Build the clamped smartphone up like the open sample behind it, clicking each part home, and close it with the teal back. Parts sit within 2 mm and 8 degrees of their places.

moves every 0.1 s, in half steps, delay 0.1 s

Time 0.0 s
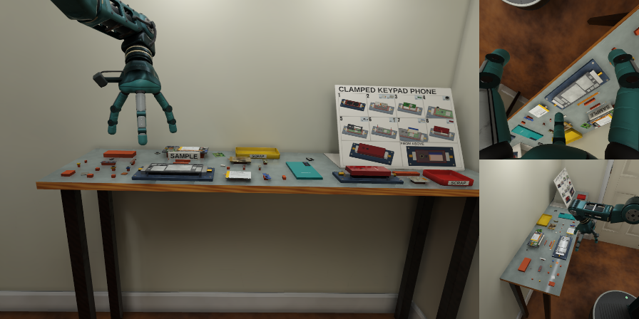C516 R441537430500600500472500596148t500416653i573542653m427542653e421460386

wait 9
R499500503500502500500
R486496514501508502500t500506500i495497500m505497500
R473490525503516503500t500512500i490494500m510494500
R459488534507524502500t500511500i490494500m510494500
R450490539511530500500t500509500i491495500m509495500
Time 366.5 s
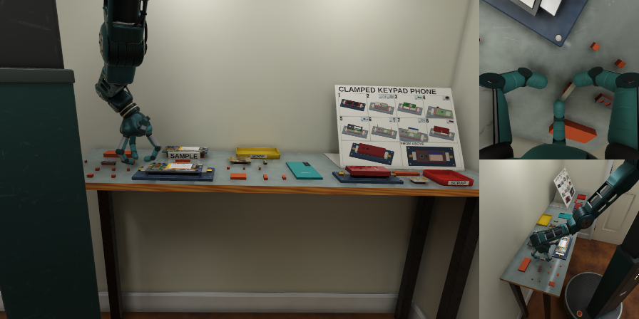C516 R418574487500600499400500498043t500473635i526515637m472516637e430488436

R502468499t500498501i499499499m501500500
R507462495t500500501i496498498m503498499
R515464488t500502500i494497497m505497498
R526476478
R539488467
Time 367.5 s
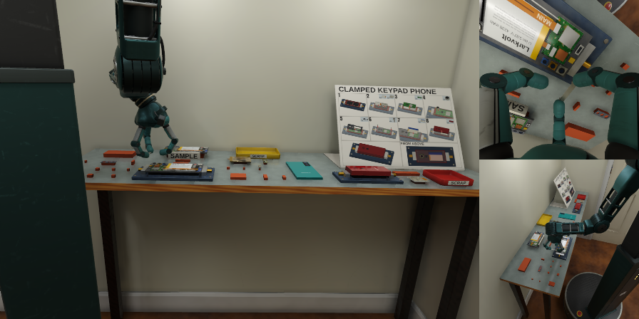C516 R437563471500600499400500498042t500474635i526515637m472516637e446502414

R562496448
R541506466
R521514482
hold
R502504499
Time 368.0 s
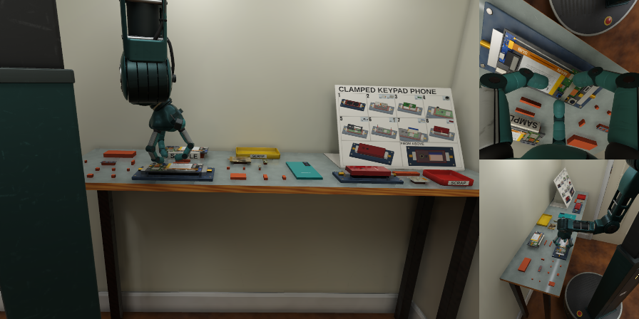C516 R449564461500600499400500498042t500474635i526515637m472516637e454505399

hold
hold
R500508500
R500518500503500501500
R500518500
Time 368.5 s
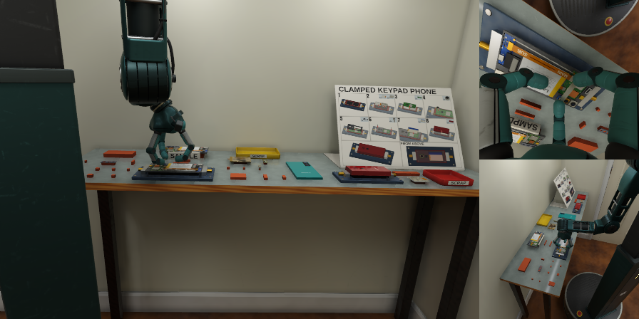C516 R449565461500600499400500498042t500474635i526515637m472516637e454505399

R500514500
R500510500
R500508500
R500506500t500498501i497498499m504498499
Rt500494503i501500501m501500501
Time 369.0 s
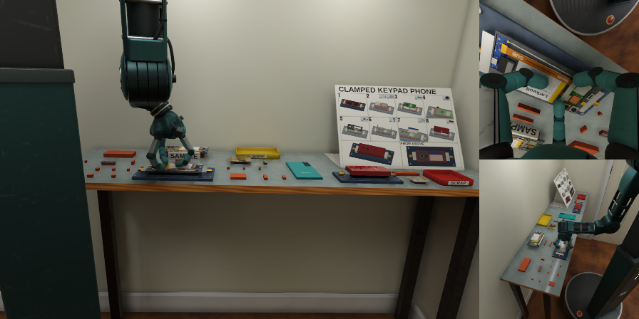C516 R449569461500600500400500498042t500474635i526515636m472516637e454505399

Rt500492503i504502503m499501502
Rm498501502
Rt500496501i504502502m497502502
Rt500497501i504502502
Rm497502502
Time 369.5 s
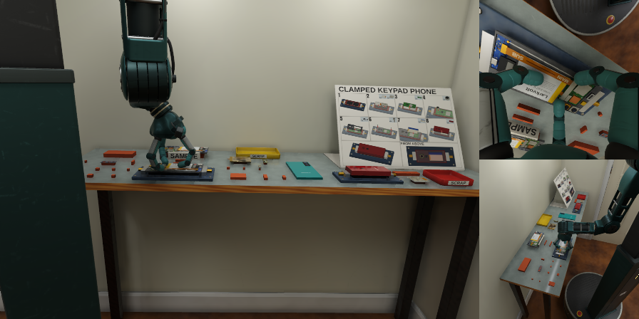C516 R449569461500600500400500498050t500467638i529517639m472516638e454505399

Ri501500500
Rt500498501
Rm496502502
R500500500t500497502
R500490500
R500482500t500502499i497498497m500500498
R498486501t500507497i495497497m504498496
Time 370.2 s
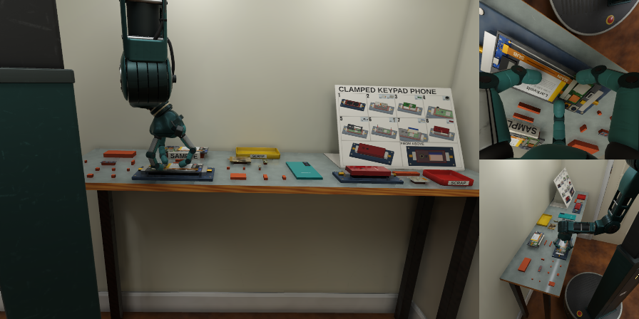C516 R449567461500600500400500498055t500464639i530518639m469518640e454505399

R496496501m505497497
R494500502i496498499m505497498
R496500499t500501500i495497500
R496500499m505497500
R496502499i496497500
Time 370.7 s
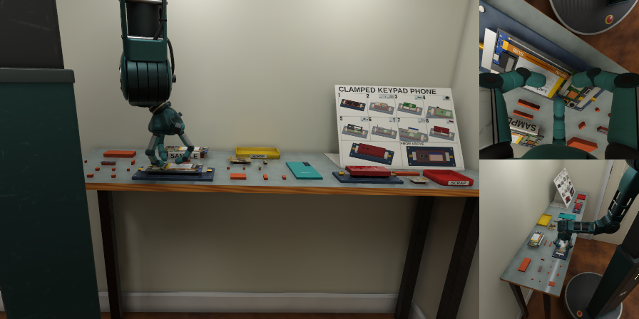C516 R448566461500600500400500498040t500471636i524514637m475514636e454505399

R496502499t500504500i495497500m504498500
R496502499t500505500m505497500
R496500499t500505500i496497500
R496500499t500504500i495497500m504497500
Rt500504500m505497500
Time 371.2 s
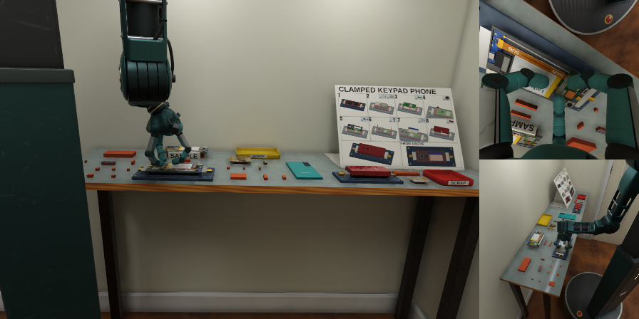C516 R447567461500600500400500498027t500476637i517510637m481511637e454505399

R496502499t500504500i495497500m505497500
R496502499t500504500i495497500m505497500
R496502499t500505500i495497500m505497500
R496500501t500505500i495497500m505497500
R496502501t500505500i495497500m505497500
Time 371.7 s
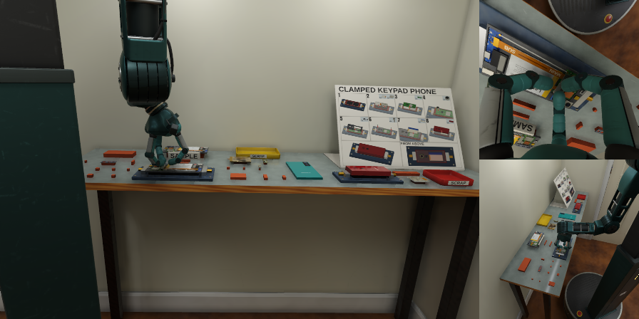C516 R446567461500600500400500498014t500481637i511506637m488507637e453505399

R497508499t500505500i495497500m505497500
R499514498t500505500i495497500m505497500
R501518497t500505499i497498499m505497499
R501518497t500505500m504498499
R501524497t500505500
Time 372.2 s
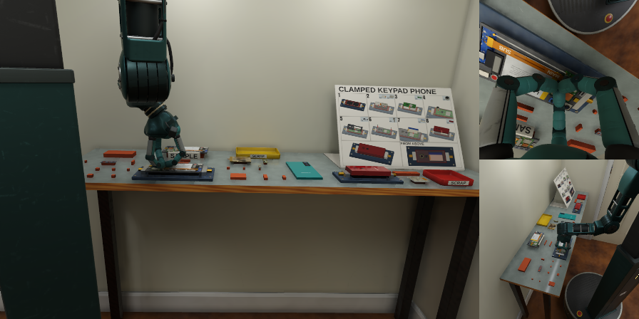C516 R445569461500600501400500498001t500490637i506504637m493504637e453505400

R501528497t500505500
R502528495t500501498i498499499m503499499
Rt500503498i495497498m505497498
Rt500503498m505497498
Rt500503498i494497498m506497498
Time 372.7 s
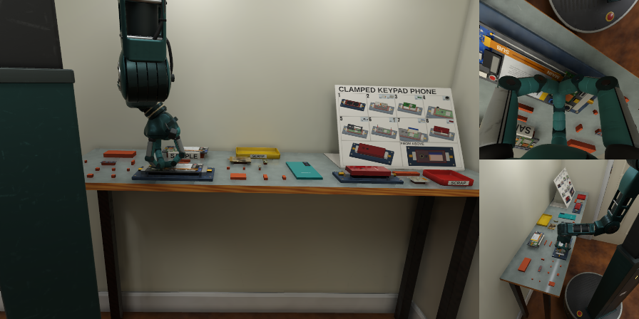C516 R445570461500600502400500498000t500492636i506504634m493504635e453505400

R502522495t500503499i495497499m505497499
R502506495
R509488497
R531480504t500499499i500500499m501500499
R553478512t500491500i508504500m493504500
R577484519t500486501i513508500m487507500
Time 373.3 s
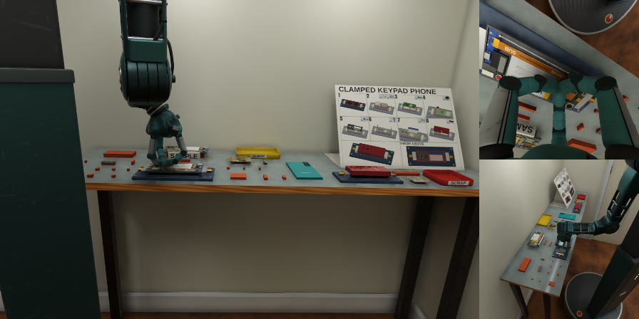C516 R447567461500600500400500498000t500491636i506504636m493504636e454505399

R594490525t500488501m488507501
R603494531t500493500i508505501
R606496534
R607496531
R609494530
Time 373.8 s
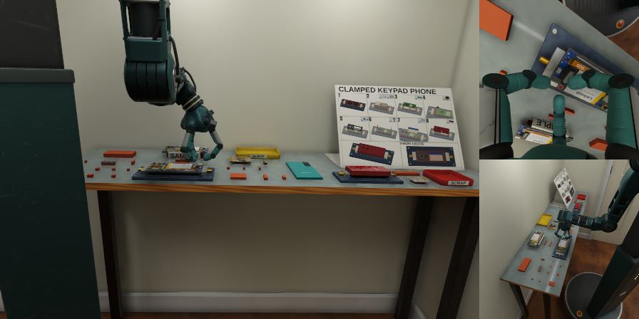C516 R472565468499600500400499498028t500477637i519511636m481511637e456505402

R609494530
R607494531
R607494531
R605494532
R593494528
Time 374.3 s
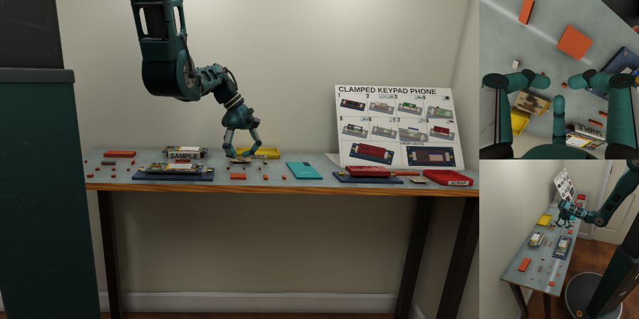C516 R498564475499600500400499498029t500477636i520511636m480511637e463502413

R576498521
R548506514
R526512507
R509510501
hold
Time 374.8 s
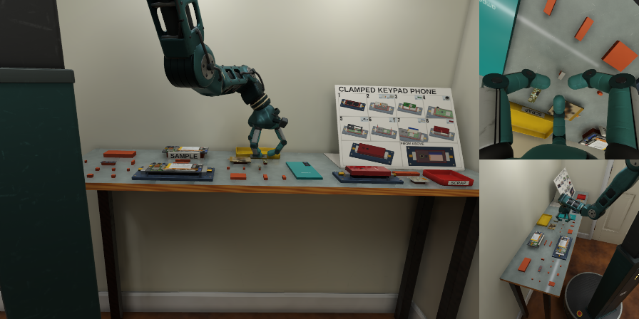C516 R518564481499600500400499498029t500477636i520511636m480511637e472499422

hold
hold
R501516502
R501530502
R501532502499498498500
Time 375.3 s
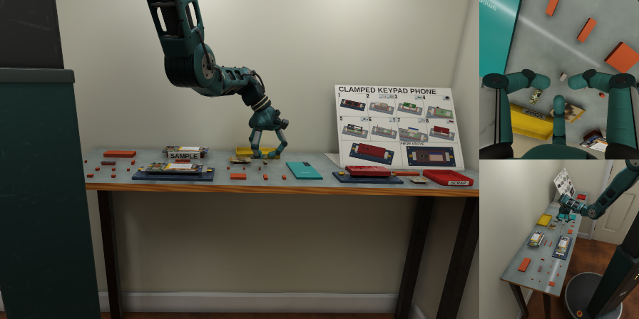C516 R518566481500600500400500498029t500477636i520511636m480511637e472498422

R501528502
R500524500
R500520500
R500512500
hold
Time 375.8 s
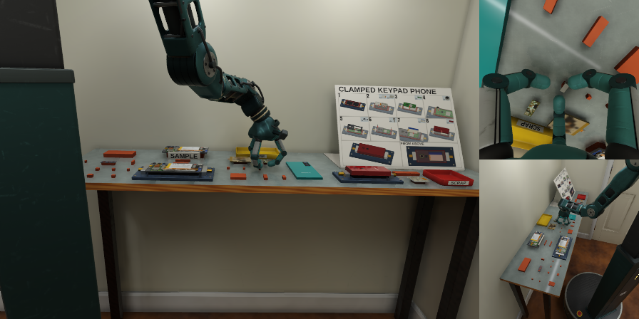C516 R518573481501600500400501497029t500477636i520511636m480511637e472498424

hold
R500500500t500503500i498499500m503498500
Rt500506500i496498500m505497500
hold
Rt500504500i496498500m505497500
Rt500504500i496498500
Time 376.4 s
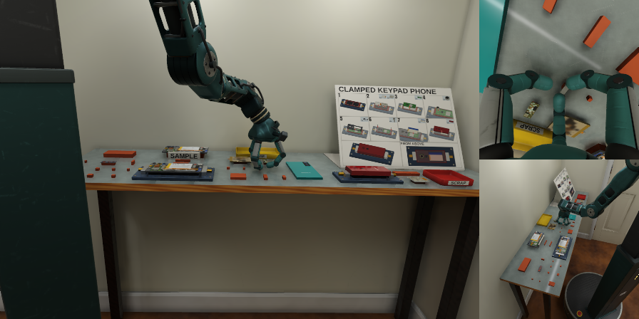C516 R518574481501600500400501497021t500482636i517510636m484509637e472497424

Rt500499500i499500500m501499499
Rt500500499i497498498m503498497
Rt500500498i496498496m505497496
hold
Rt500501499
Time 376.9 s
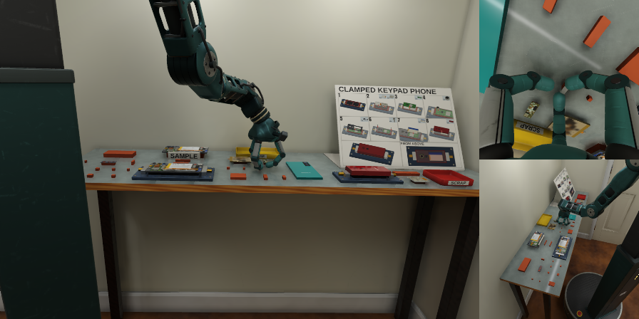C516 R518574481501600500400501497018t500484636i516509637m486508637e472497424

Ri495497497
hold
hold
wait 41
R500484500
R500468500
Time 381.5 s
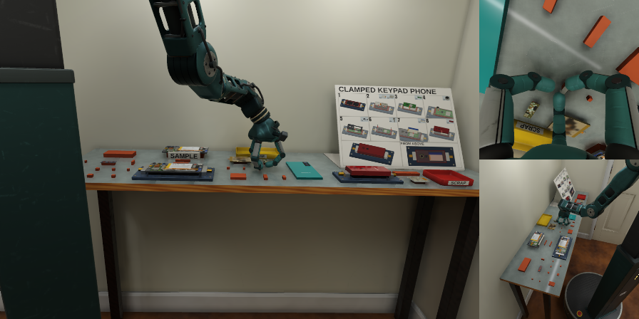C516 R518574481501600500400501497017t500484635i516509636m486508637e472497424

R494460496
R484464491
R469476486
R456488478
R437494468
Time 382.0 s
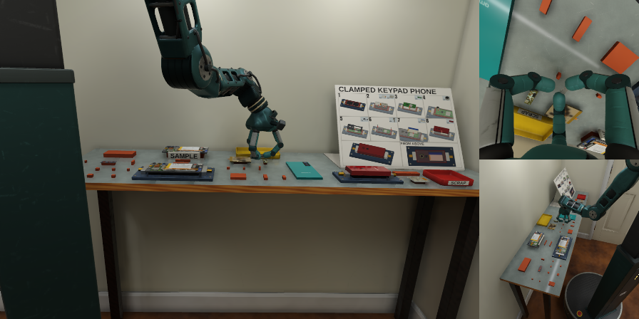C516 R516566480501600500400501497017t500484635i516509636m486508637e469500419

R420496461
R407496455
R402494453498502501500
R401494451
R404494452
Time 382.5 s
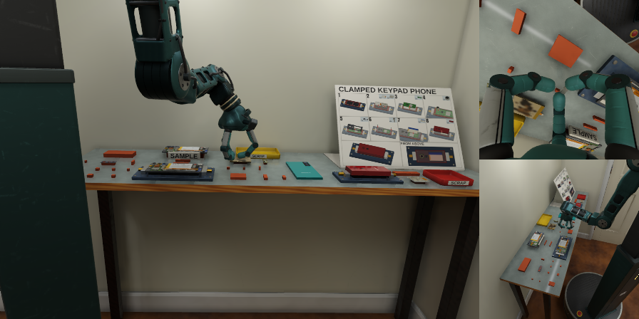C516 R494564469501600500400501497017t500484635i516509636m486508637e460504404

R414496457
R430498466
R454506479
R474514488
R490512495
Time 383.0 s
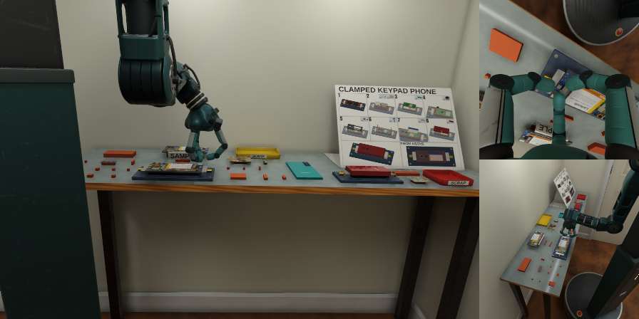C516 R473563459502600500400502498017t500484635i516509636m486508637e457505393

R497506499
hold
hold
hold
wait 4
R500508500
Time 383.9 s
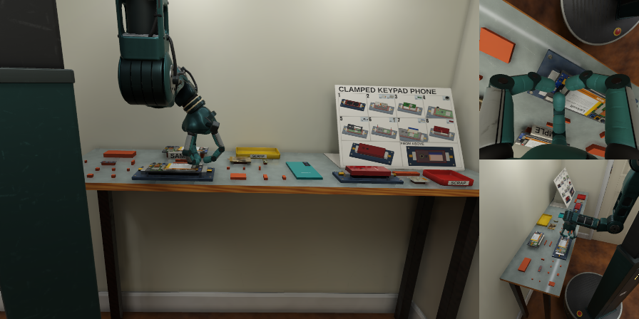C516 R472565458501600499400501498017t500484635i516509636m486508637e457505392

R498518501503500501500
R498518501
R500514500
R500512500
R500510500
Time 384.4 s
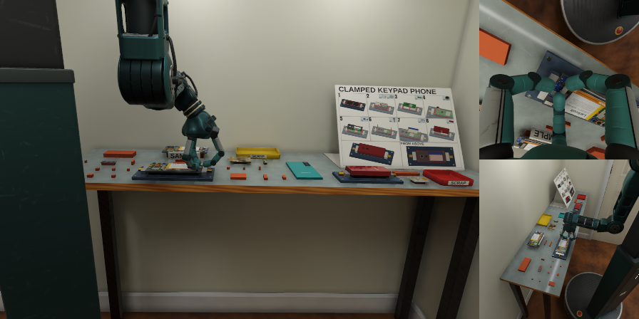C516 R472568458500600500400500498017t500484635i516509636m486508637e457505392

R500506500t500499500i497498498m502499498
Rt500497501i500500499m499501499
Rt500495502i501501500m497502500
Ri502501500m496502500
Ri502501501
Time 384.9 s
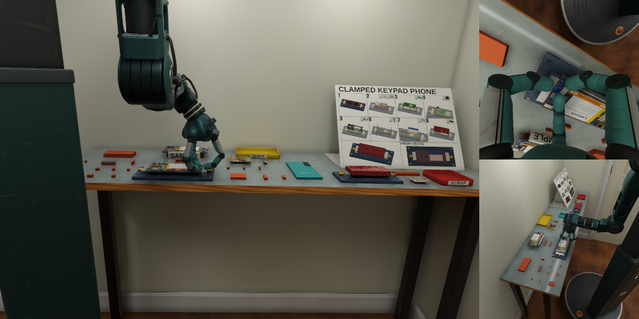C516 R472569458500600500400500498020t500482636i516509636m485509636e457505392

hold
Rm498501501
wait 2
R500490500
R500482500t500503500i497499500m502499501
Rt500505500i496497500m504498500
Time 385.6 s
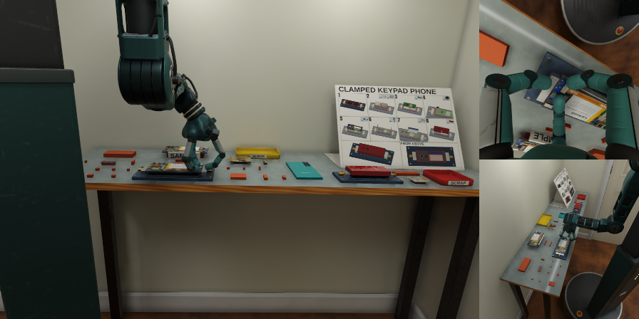C516 R472569458500600501400500498025t500479637i518510637m481511636e457505392

R497498499t500505500m505497500
Rt500504500i495497500m505497500
R496502499t500504500i495497500m505497500
Rt500504500m505497500
R496502501t500504500i495497500m505497500
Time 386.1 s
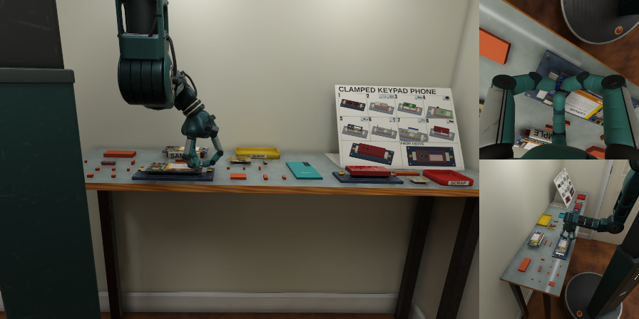C516 R471567458500600500400500498014t500485637i513507637m486508637e457505392

R496502501t500505500i495497500m505497500
R496502501t500505500i495497500m505497500
R497508499t500505500i496497500m505497500
R499512498t500503498i496498497m504498497
R501516497t500503497i495497496m505497496
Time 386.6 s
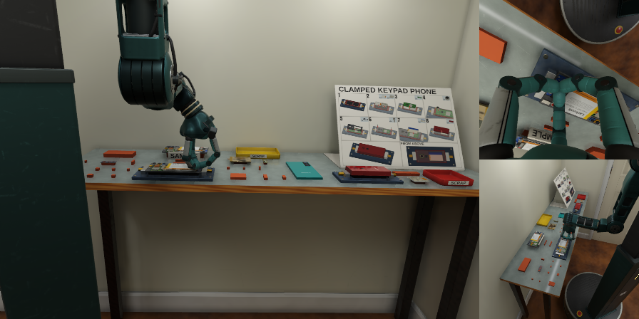C516 R470568458500600501400500498000t500492638i507504638m493504638e457505392

R501520496t500503497
R501522496
R500526494t500503499
R500526494
hold
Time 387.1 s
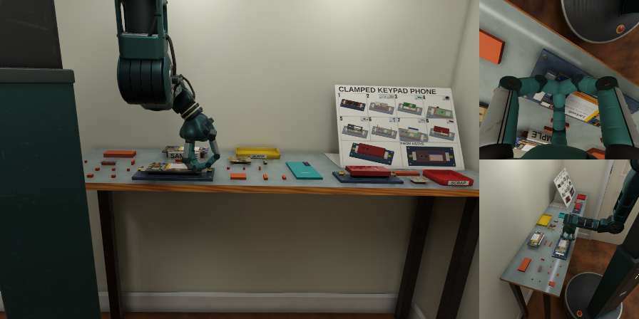C516 R470569459500600502400500498000t500493636i506504635m493504635e457505392

hold
R500506494t500502500
R494488496i496498500
R472478506498496501500t500497500i501501500m500500499
R447472519500490500500t500489501i509505500m491505500
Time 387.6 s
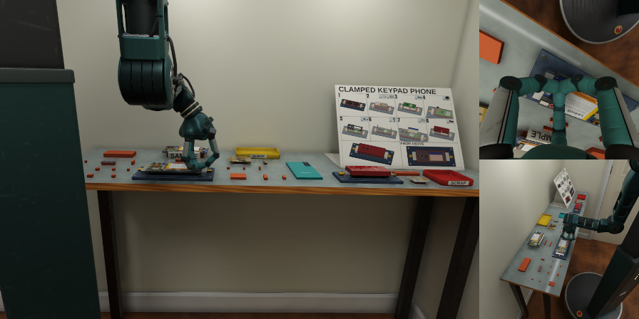C516 R469568458500600500400500498000t500492637i506504637m493504637e457505392

R423476528500484500500t500484500i515509500m486508500
R406482534500480500500t500486500m487508500
R399486537498480501500t500492499
R395486540498480501500t500498499
R394484541501478502500
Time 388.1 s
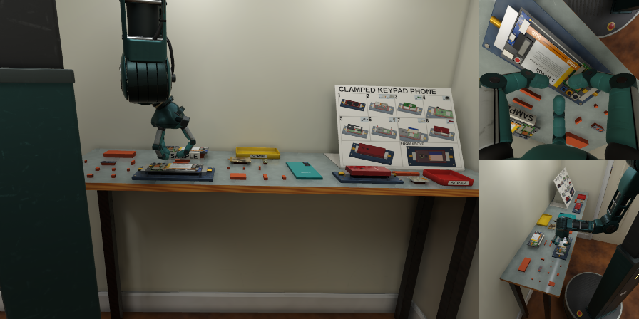C516 R446562467501600500402501482032t500475637i521512637m479512636e453505400

R395484538501478502500
R394484537501480502500
R393484539498480501500
R394484541498478501500
R395484540501478502500
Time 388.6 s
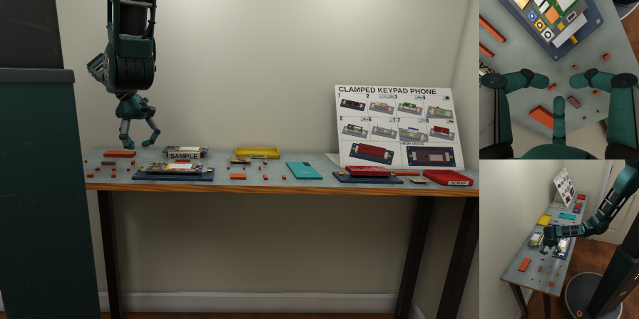C516 R418558477501600500407501463033t500475636i522512637m479512636e441500415

R406486534501482502500
R419488529501484502500
R440490522501488502500
R459492515501492502500
R479496508
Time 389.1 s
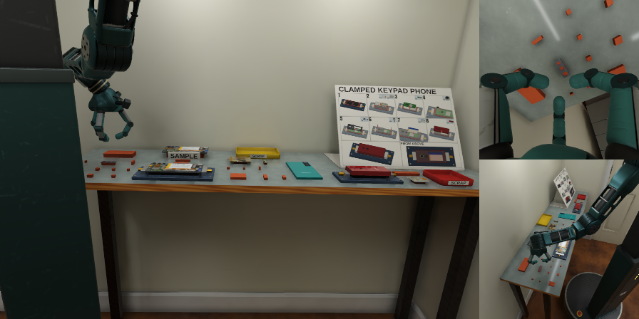C516 R396555485500600500414500449033t500475636i522512637m479512636e425491427

R494500502500498500500
hold
hold
hold
R500510500e502512499
R500526500e502528499
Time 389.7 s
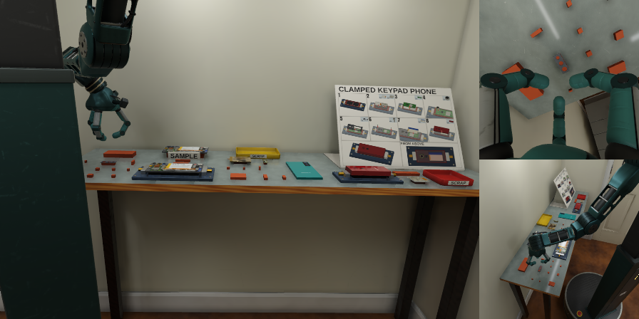C516 R395555486500600500414500448033t500475636i522512637m479512636e423490428

R502540499e502542499
R500542500e502544499
R500534500e502536499
R500518500e500520500
hold
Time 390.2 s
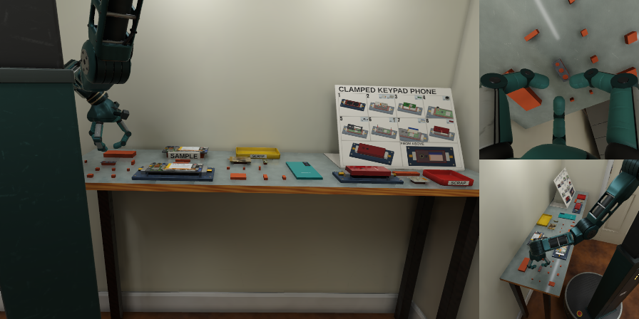C516 R395564486500600500414500448033t500475636i522512637m479512636e423499428

hold
R499516498
R499532498
R499534498
R500526500
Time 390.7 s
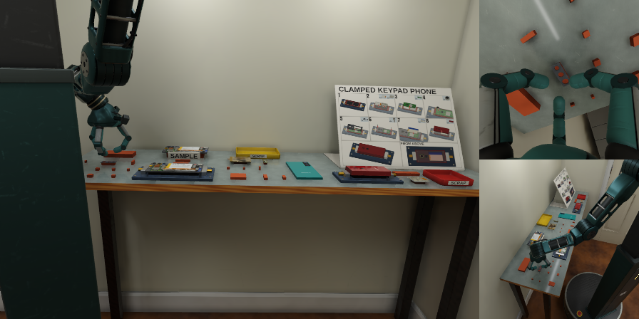C516 R395568486500600500414500448033t500475636i522512637m479512636e423499428

R500524500
R502522499
hold
R500504500
hold
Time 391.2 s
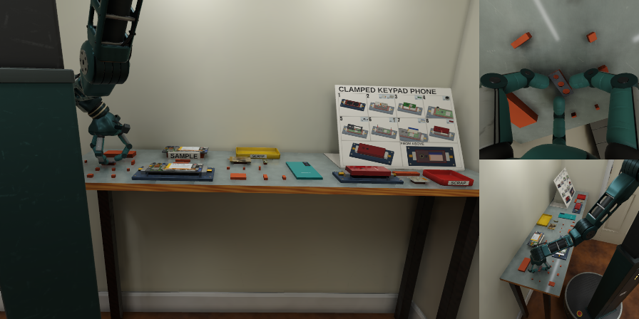C516 R395574486500600500414500448033t500475636i522512637m479512636e422498429

Rt500504500i497498500m502499500
Rt500506500i495497500m504498500
hold
Rt500504500i495497500m504498500
Rt500503500i495497500m504498500
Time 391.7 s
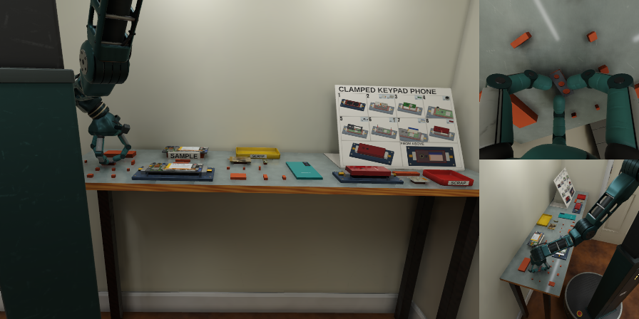C516 R395574486500600500414500448025t500481636i518510637m481511636e422498429

Rt500498500i499500499m504498500
Rm505497500
hold
Rt500502499i497498498m502499498
Ri496497498
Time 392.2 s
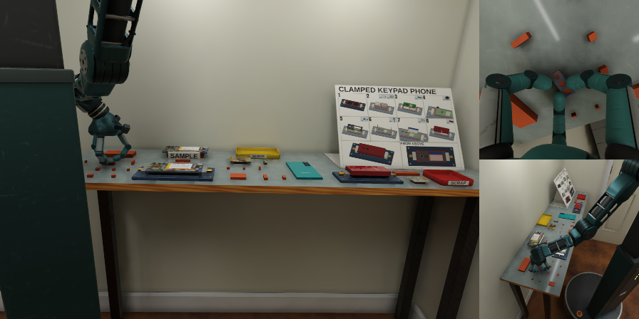C516 R395574486500600500414500448022t500480636i518510637m485508637e422498429

hold
hold
R500484500
R502468499
R506462498
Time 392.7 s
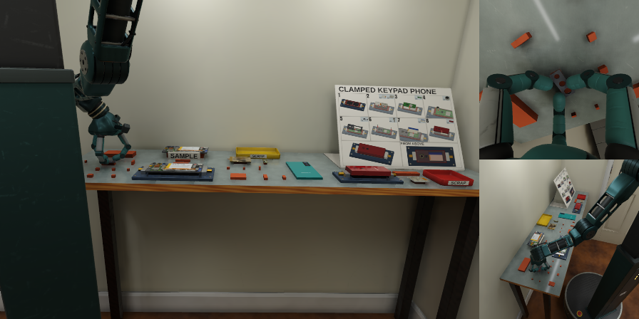C516 R395573486500600500414500448021t500481636i518510637m485508636e422499429

R513464495
R526474490
R540486487
R557494481
R574494475
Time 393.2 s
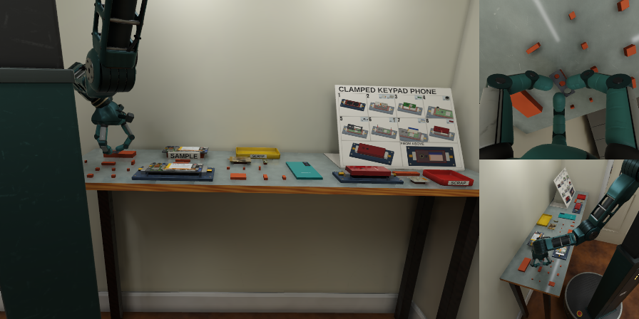C516 R400565484500600500414500448021t500481636i518510637m485508636e428503425

R589494470
R597494469
R599494468
R596494467
R583496472
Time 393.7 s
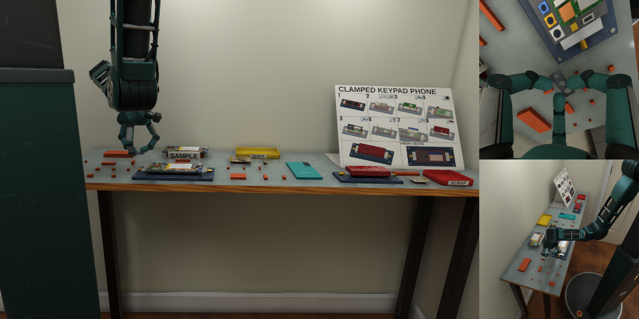C516 R423563476500600500414500448021t500481636i518510637m485508636e444512412

R568498477
R544506486
R523514492
R508512497
hold
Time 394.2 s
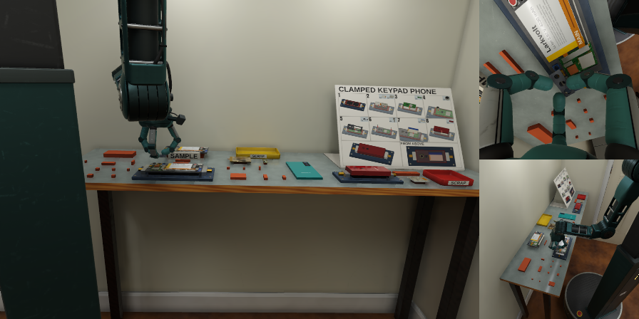C516 R438563471500600500414500448021t500481636i518510637m485508636e452514402

hold
hold
R502508499
R502516499500502500500
R501518497
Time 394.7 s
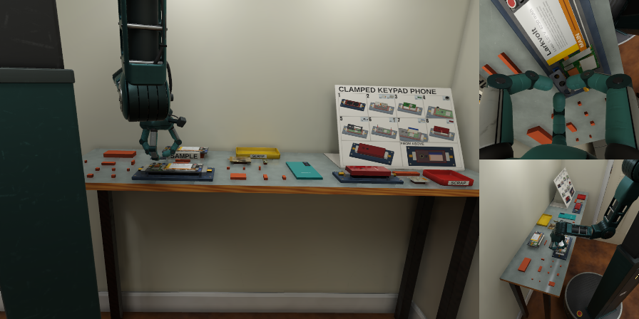C516 R439566471500600500414500448021t500481636i518510637m485508636e452514402

R500514500
R500512500
R500510500
R499506503
hold
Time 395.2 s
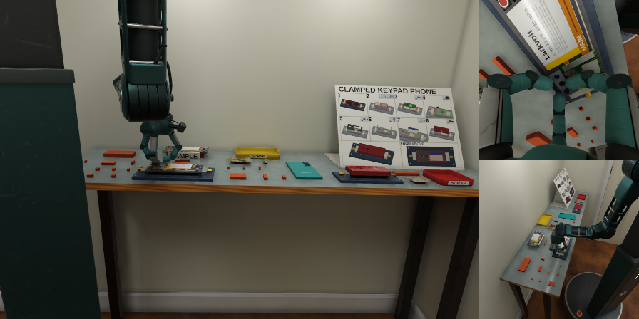C516 R439569470500600500414500449021t500481636i518510637m485508636e452514402

R499502503t500500499i497498499m500500499
Rt500498500i500500499m497502500
Rt500496500i502501499m495503500
Rt500496501m495503501
Rm497502501
